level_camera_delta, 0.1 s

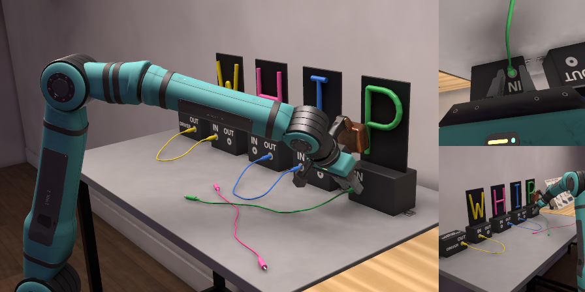R 281 526 1275, 52 77 38, -58 0 81, 31. Camera 579, -2 30 95, 100 6 0

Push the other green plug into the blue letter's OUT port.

R475477492500490500500
